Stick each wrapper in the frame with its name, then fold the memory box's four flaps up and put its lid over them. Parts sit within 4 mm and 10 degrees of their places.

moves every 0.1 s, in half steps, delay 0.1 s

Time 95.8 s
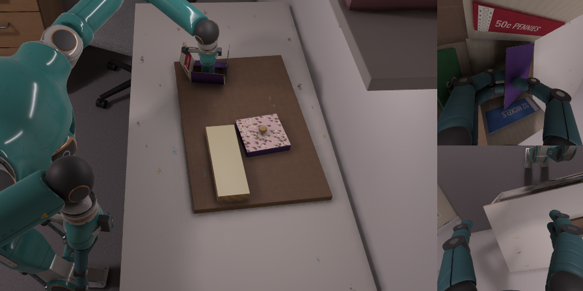C549 R448714364499600501511499599126t500425646i512574647m488574647e385672329 L504770571504591541508458591002t500512629i512493632m488493632e441699588

L498522494479500502500t500494500m500511492
L499516496484500501500
L498512497487500502500
L498510497489500502500t500492498i500511493m500511493
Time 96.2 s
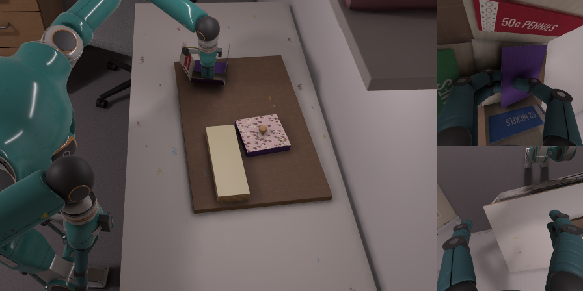C549 R448714365499600501511499599126t500425646i512574647m488574647e385672329 L504774570503595530509470595005t500512627i512490633m488490634e439699589

hold
hold
hold
L500506500
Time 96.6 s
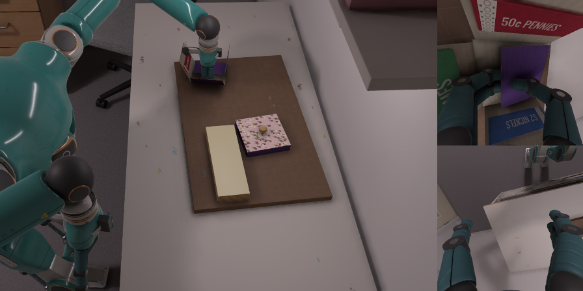C549 R448714365499600501511499599126t500425646i512574647m488574647e385672329 L504775570503596527509473596002t500510624i512490634m488491634e439699589

hold
hold
hold
Lt500500505
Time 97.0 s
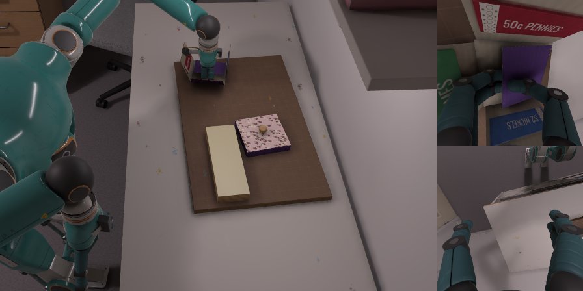C549 R448714364499600501511499599126t500425646i512574647m488574647e385672329 L504775569503596526509474596000t500505621i512492633m488492633e439699589

hold
hold
hold
hold
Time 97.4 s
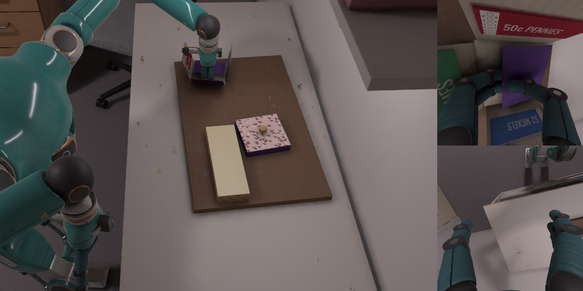C549 R448714364499600501511499599126t500425646i512574647m488574647e385672329 L504775569503597526509474596000t500504621i512492633m488492633e438699589

hold
hold
L499494498506502501500
L501482497512502500500
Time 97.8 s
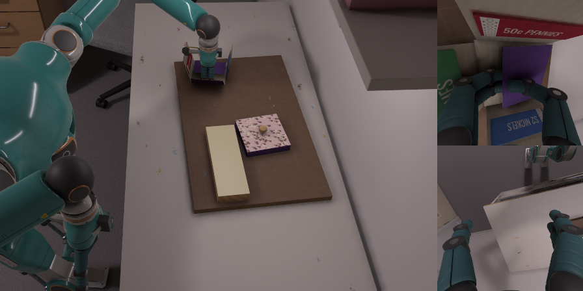C549 R448714364499600501511499599126t500425646i512574647m488574647e385672329 L504775569503597526509474596000t500504621i512492633m488492633e438699589

L503468505511500498500
L501458516509500499500
L502456528503500501500
L503458534494500502500
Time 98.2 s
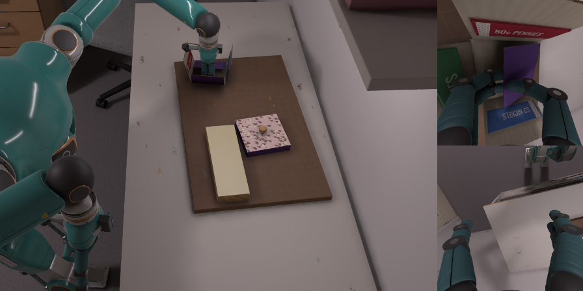C549 R448714365499600501511499599126t500425646i512574647m488574647e385672329 L504768571504594533509467594000t500505621i512492633m488492634e439698589

L503464541482500502500
L505470544473500503500
L504478546463500505500
L504486543456502505500
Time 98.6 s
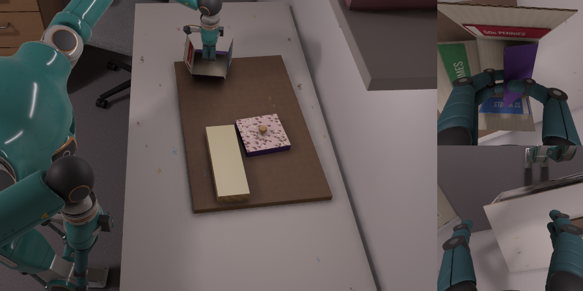C549 R448714365499600501511499599126t500425646i512574647m488574647e385672329 L505760579502598522510478597000t500505621i512492633m488492634e433694590

L505492537456502503500
L504496531463500503500t500500503i500507495m500507495
L502498518479500502500t500500501i500502498m500502498
Lt500501500i500499500m500499500
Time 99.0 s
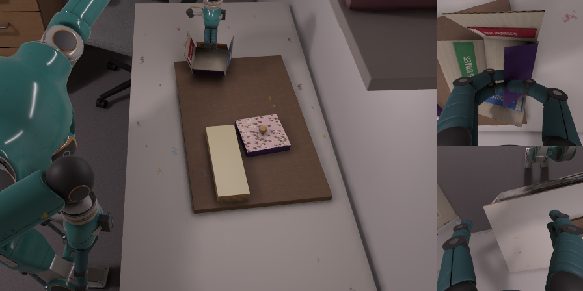C549 R448714365499600501511499599126t500425646i512574647m488574647e385672329 L505758587499600490510510599000t500505621i512492633m488492634e431693591

Lt500502501i500498500m500498500
Lt500504502i500497500m500497500
Lt500505502i500496499m500496499
Lt500505501i500495499m500495499
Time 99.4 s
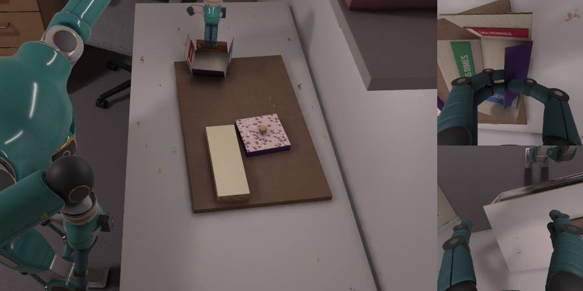C549 R448714365499600501511499599126t500425646i512574647m488574647e385672329 L506758587499599488510512599000t500506622i512490633m488490634e432694591

Lt500504503i500495499m500495499
Lt500503504i500498498m500497498
Lt500503505m500499498
Lt500503504
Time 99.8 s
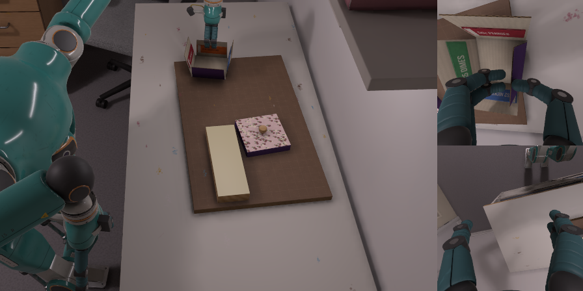C549 R448714365499600501511499599126t500425646i512574647m488574647e385672329 L506758587499599488510512599009t500512625i512485632m488485632e432694591

Lm500501499
hold
Lt500501501
hold
Lt500505501i500496500m500496500
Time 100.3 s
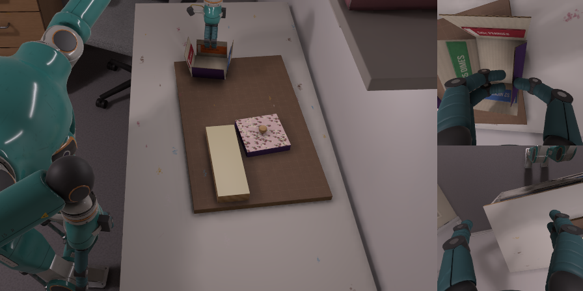C549 R448714365499600501511499599126t500425646i512574647m488574647e385672329 L506758587499599488510512599012t500514629i512486631m488486631e432694591

L500492500t500507500i500493500m500493500
L500484500i500494500
L500474500t500504500
L502466499500504500500
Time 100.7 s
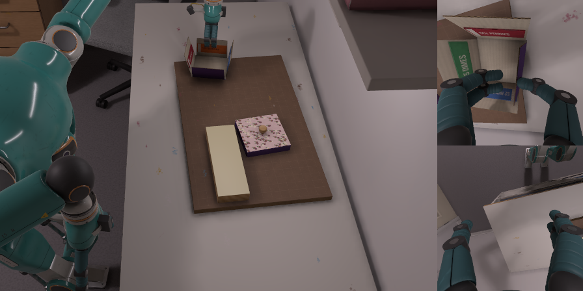C549 R448714365499600501511499599126t500425646i512574647m488574647e385672329 L506757587499599488510512599023t500520629i512480631m488481631e432693591

L510468493502530499500
L520474487504558499500
L528480484506578498500
L531488482507590496500e539508484
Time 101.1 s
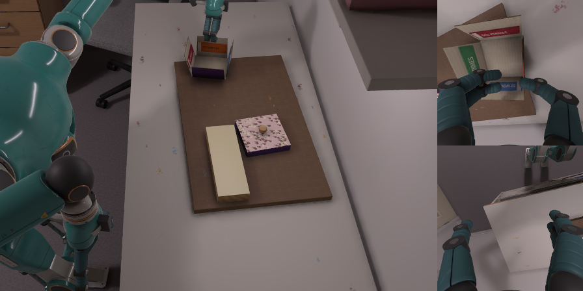C549 R448714365499600501511500599126t500425646i512574647m488574647e385672329 L508750586497599490532511594026t500522630i512479631m488479631e435694589

L532492479507596493500e533506485
L532494479507596493500e529506486
L530502480504596492500e526506488
L530508480503594493500
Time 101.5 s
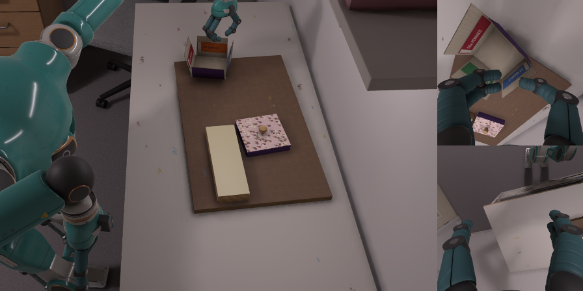C549 R448714365499600501511500599126t500425646i512574647m488574647e385672329 L515748582496600497586505551026t500522630i512479631m488479631e442696586

L525526483503580493500
L518540488501560494500
L508546494501532497500
L499540498499510498500
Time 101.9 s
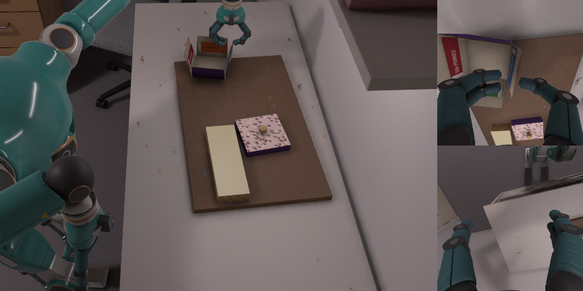C549 R448714365499600501511499599126t500425646i512574647m488574647e385672329 L520753578500600500600500494026t500522630i512479631m488479631e446698585

L489528502
L483516504
L487506502
L490500499
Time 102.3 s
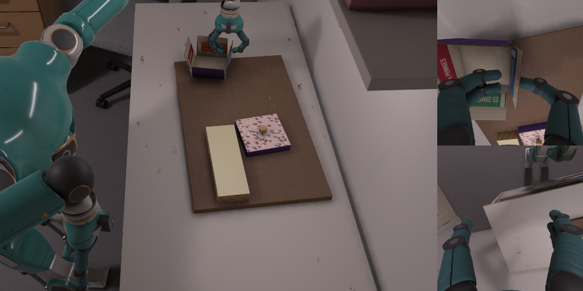C549 R448714365499600501511499599126t500425646i512574647m488574647e385672329 L519759578500600500599500489026t500522630i512479631m488479631e444699586

L493498500
L494498502
L498498501
L504496499
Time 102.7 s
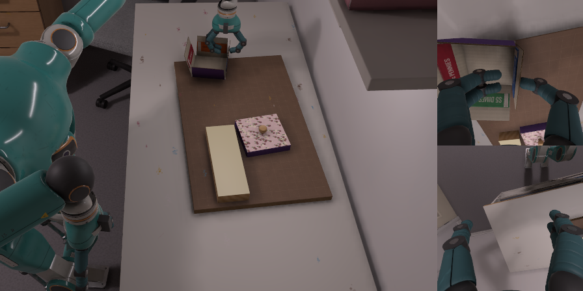C549 R448714365499600501511499599126t500425646i512574647m488574647e385672329 L517759578500600500599500490026t500522630i512479631m488479631e442699587

L511492498
L511488498
L507492500
hold
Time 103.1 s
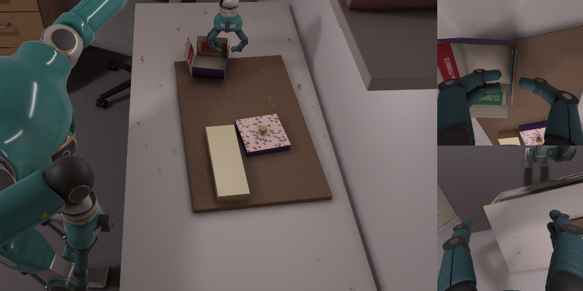C549 R448714365499600501511500599126t500425646i512574647m488574647e385672329 L518758578500600499599500489026t500522630i512479631m488479631e444699586

L500500500
hold
L502496499t500503500i500497500m500497500
L503482493
L505466482500498500500
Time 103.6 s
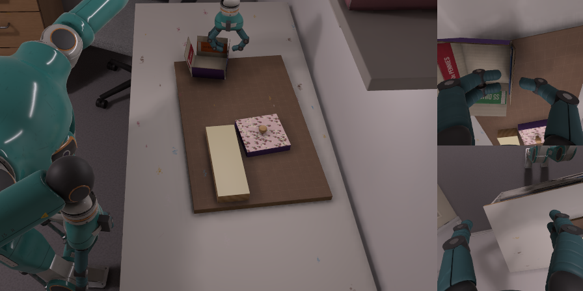C549 R448714365499600501511500599126t500425646i512574647m488574647e385672329 L519756578500600500599500490028t500523629i512478631m488478631e444699586

L513458458500494500500
L520462432501492502500
L527470410501490502500
L532478395500488500500
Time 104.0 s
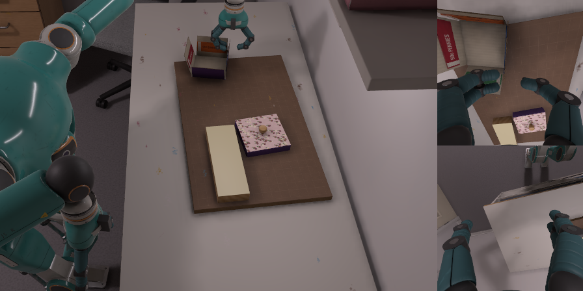C549 R448714365499600501511500599126t500425646i512574647m488574647e385672329 L522748567500600500600500494032t500525630i512476631m488476631e448698583

L533486390500486500500
L533492387500486500500e557502448
L533496387500486500500
L533500387498486501500
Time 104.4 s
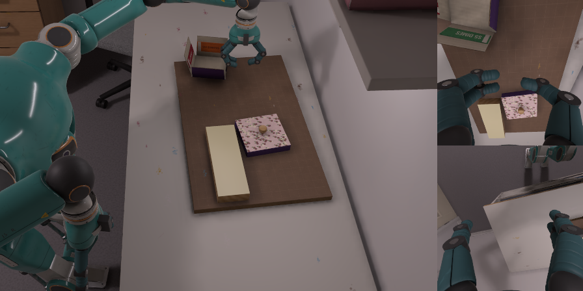C549 R448714365499600500511500599126t500425646i512574647m488574647e385672329 L530745542500600500600500505032t500525630i512476631m488476631e460700573

L533506387498486501500
L534512389500486500500
L534520391499486498500
L532528395499486498500
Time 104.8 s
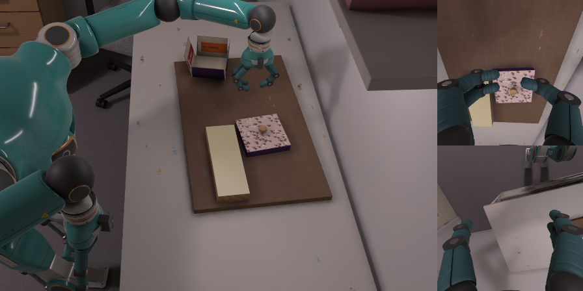C549 R448714365499600500511500599126t500425646i512574647m488574647e385672329 L537747518500600500599500515032t500525630i512476631m488476631e473702557

L525538411500488500500
L520548432500492500500
L513548458
L507544478499498498500
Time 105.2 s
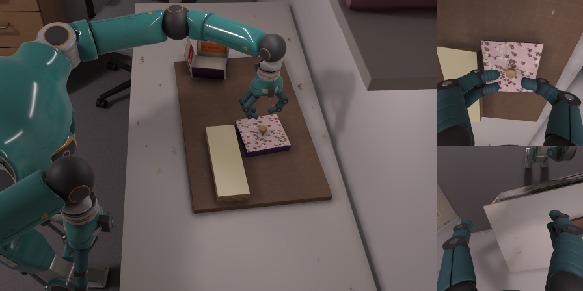C549 R448714364499600501511500599126t500425646i512574647m488574647e385672329 L543756500500600500597500523032t500525630i512476631m488476631e480706542

L504532492
L502522496
L500510500500500500500
hold
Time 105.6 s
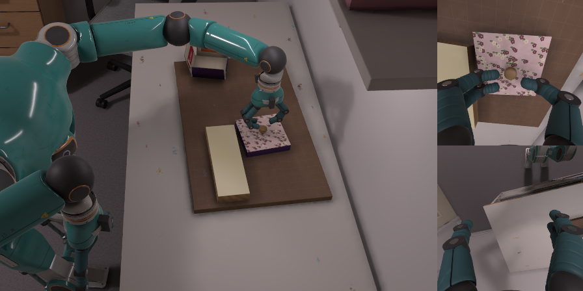C549 R448714365499600501511500599126t500425646i512574647m488574647e385672329 L543762498500600500597500524032t500525630i512476631m488476631e481709539

hold
L500500500
hold
L501506502
L501514504
L499524503
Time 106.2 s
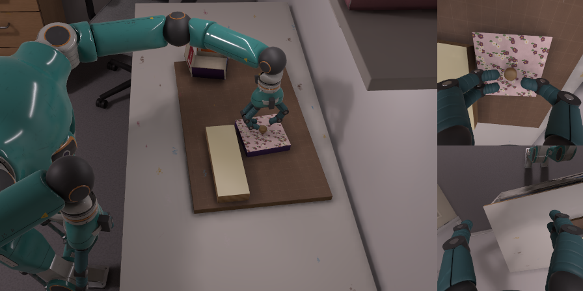C549 R448714365499600501511499599126t500425646i512574647m488574647e385672329 L543763498500600500597500524032t500525630i512476631m488476631e481710540

L500526500
L502524499
L500518500
L500512500
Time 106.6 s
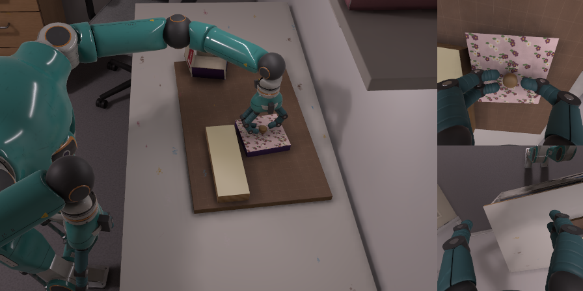C549 R448714365499600501511499599126t500425646i512574647m488574647e385672329 L543768498500600500597500524032t500525630i512476631m488476631e481712540

Lt500494500i500505500m500505500
Lt500493500
L500500500i500505500m500505500
Li500506500m500505500
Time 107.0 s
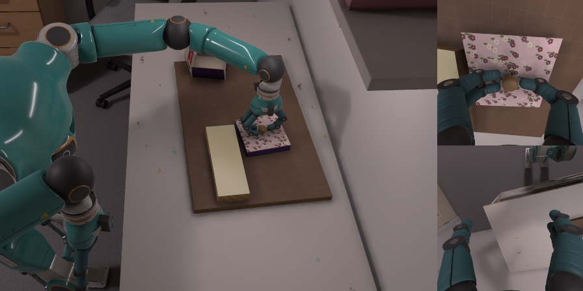C549 R448714365499600501511499599126t500425646i512574647m488574647e385672329 L543770498500600500597500524025t500521630i512479631m488479631e481713540

Li500505500m500505500
Lt500498500i500506500m500505500
Lt500502500i500506500m500500499
Li500506500
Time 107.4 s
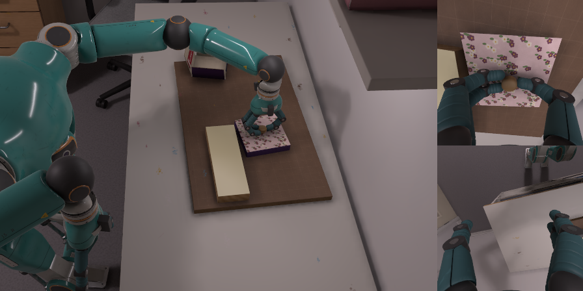C549 R448714365499600501511499599126t500425646i512574647m488574647e385672329 L543770498500600500597500524017t500518630i512485631m488483631e481713540

Lt500499499i500501499m500502499
Lt500495498i500502498m500505499
L500498500m500505499
L500490500
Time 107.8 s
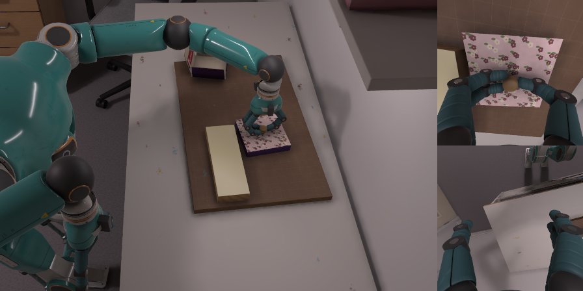C549 R448714365499600501511499599126t500425646i512574647m488574647e385672329 L543770498500600500597500524016t500519629i512488631m488484630e481713540

L498476501t500496498
L498458504t500495497i500503498m500504498
L494442509m500505498
L484426520500504500500t500494497i500504498m500506497
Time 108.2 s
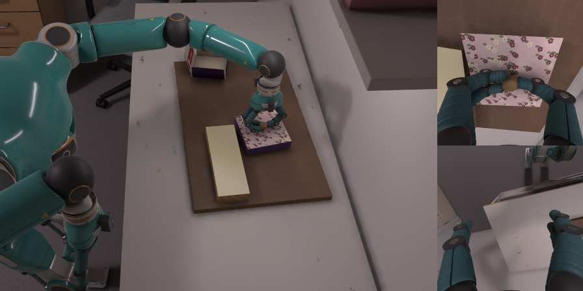C549 R448714365499600501511499599126t500425646i512574647m488574647e385672329 L543764499500600500597500524014t500518629i512488630m488485631e481710540

L473418535501506502500t500494498
L458418556500508500500
L445428577500510500500
L435446591501512502500t500494497i500504498m500507497
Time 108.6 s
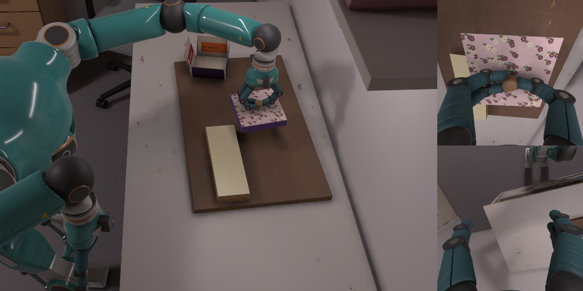C549 R449714364499600501511499599126t500425646i512574647m488574647e385672329 L537747506500600500598500520014t500517629i512488630m488485630e477702549

L431464596501514502500t500493497i500505498m500508497
L429478599500514500500
L428488602500514500500t500493496
L427496603501514502500m500508496
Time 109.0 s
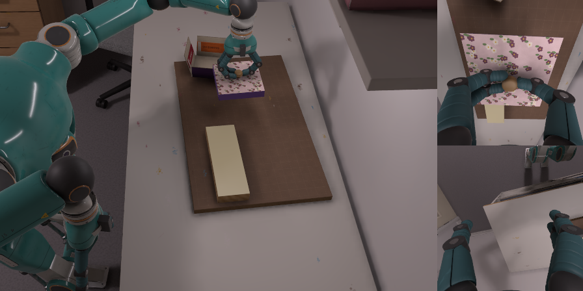C549 R449714365499600501511499599126t500425646i512574647m488574647e385672329 L523738527501600500599499510013t500517629i512488630m488485631e463698570

L426502602503514501500
L425504600505514497500
L427506596506514494500
L434508585509512492500
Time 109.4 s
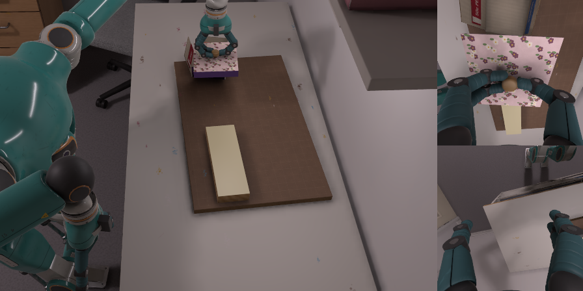C549 R449714365499600501511499599126t500425646i512574647m488574647e385672329 L506738550502600502600498499013t500517629i512488630m488485631e441693586

L442512572513510487500
L455516551517508482500
L467516534517504482500e431474505
L482514517514502486500
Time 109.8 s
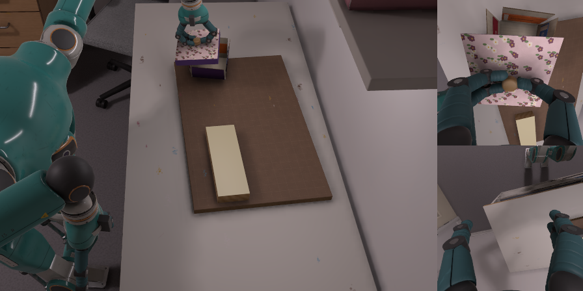C549 R448714365499600501511499599126t500425646i512574647m488574647e385672329 L493741566513599510599488490013t500517629i512488630m488485631e418683592

L493510504509500489500
L497506499
hold
L500500500500500500500
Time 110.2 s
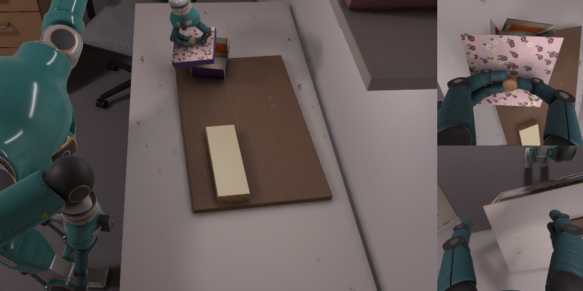C549 R448714365499600501511499599126t500425646i512574647m488574647e385672329 L491743568521596518597481489013t500517629i512488630m488485631e412682592

hold
L500502500
L501510502500504500500
L502520503502506499500
L504526502
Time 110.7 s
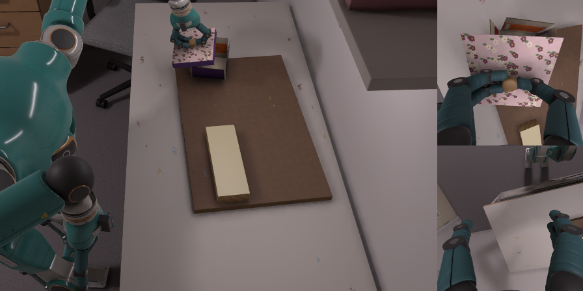C549 R448714365499600501511499599126t500425646i512574647m488574647e385672329 L491745568522596517597480487013t500517629i512488630m488485631e412681592

L505526504t500493497m500509495
L513514508
L521502517
L525492520
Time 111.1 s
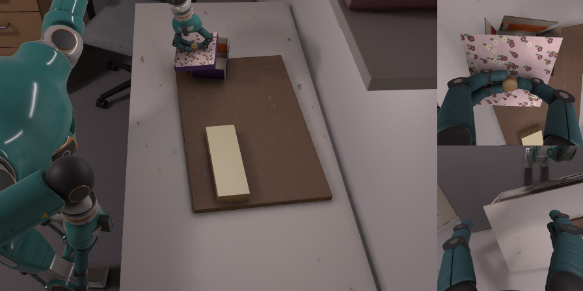C549 R448714365499600501511499599126t500425646i512574647m488574647e385672329 L493749570522596518597480486013t500517629i512489630m488486630e413682592

L525488520
L524486518
L523488516
L524494511
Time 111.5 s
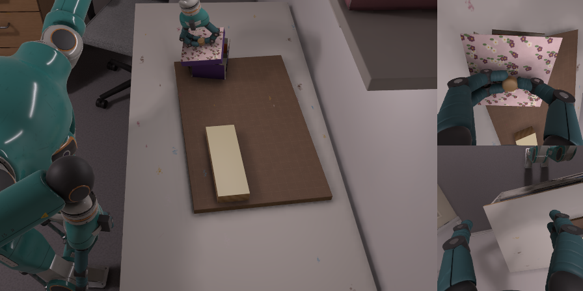C549 R448714365499600501511499599126t500425646i512574647m488574647e385672329 L499747574522596518597480486013t500517629i512489630m488486630e416683592

L524498503
L522500500
L518500502i500504499
L510500508
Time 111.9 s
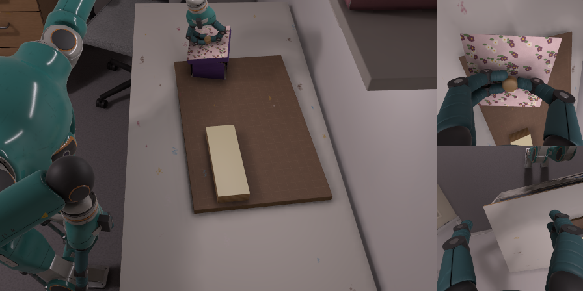C549 R448714365499600501511499599126t500425646i512574647m488574647e385672329 L503746575522596518597480486013t500517629i512489630m488486630e420685592

L503500515
L500502519
L501502516498500501500
L504502509493500507500
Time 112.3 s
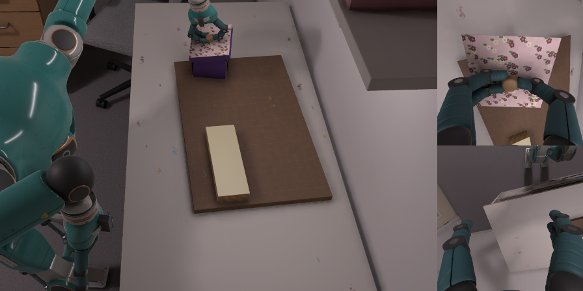C549 R448714365499600501511499599126t500425646i512574647m488574647e385672329 L504747578522596518597480486013t500517629i512489631m488486630e421686592

L505506504488500515500
L507508503486500519500
L508508504486500519500
L508508504485500517500
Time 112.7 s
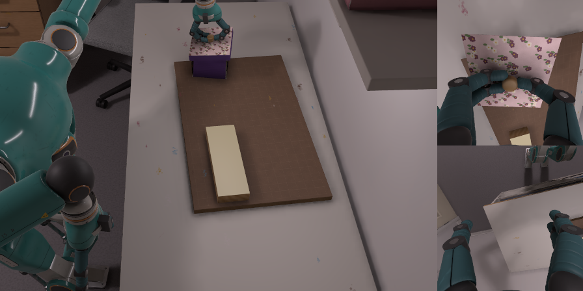C549 R448714365499600501511499599126t500425646i512574647m488574647e385672329 L505748579511599509599490487013t500517629i512489631m488486630e425688591

L505510504487500516500
L501512502492500513500
L500510500
L500506500498500501500
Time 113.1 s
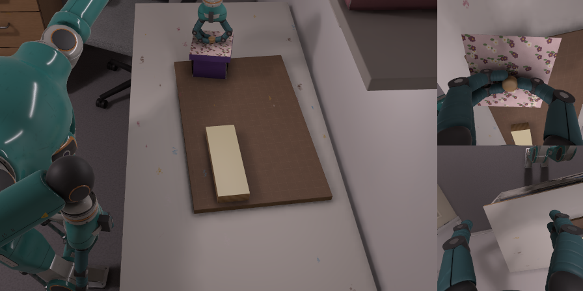C549 R449714365499600501511500599126t500425646i512574647m488574647e385672329 L506750580500600501599500488013t500517629i512489631m488486630e431691590

hold
hold
hold
L497504499
L496508498
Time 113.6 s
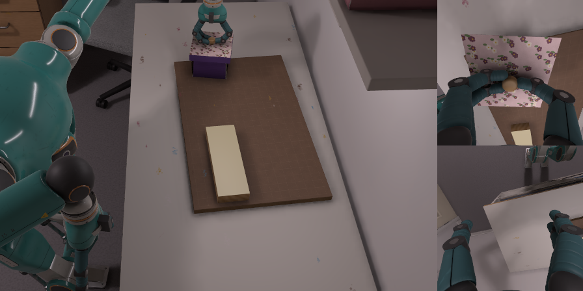C549 R448714365499600501511499599126t500425646i512574647m488574647e385672329 L506751580501600500599499488013t500517629i512489631m488486630e431692590

L497508499
L500508500
L500508500
L500508500
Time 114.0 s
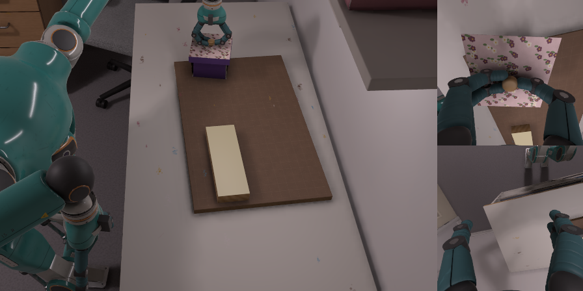C549 R448714365499600501511499599126t500425646i512574647m488574647e385672329 L505753579501600500599499488013t500517629i512489631m488486630e431692590

L500506500
L500506500
L500506500
L500508500
L500500500
